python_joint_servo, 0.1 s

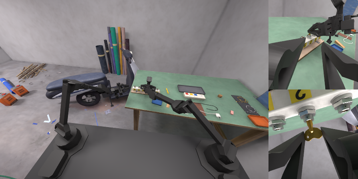R joints 47 62 39 -63 52 82, 639 -57 896, 88 -9 -47, 10 99 1, 26. L joints 20 33 105 127 58 33, 540 143 947, 45 -89 -6, -89 -45 0, 26. Camera -124 10 1514, 74 8 -66, 11 -99 0
right.servo_j([0.821, 1.083, 0.677, -1.094, 0.909, 1.434])
right.gripper.move(0.026)
left.servo_j([0.357, 0.571, 1.831, 2.209, 1.008, 0.568])
left.gripper.move(0.026)

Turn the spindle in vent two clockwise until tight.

right.servo_j([0.823, 1.083, 0.685, -1.116, 0.907, 1.447])
right.gripper.move(0.022)
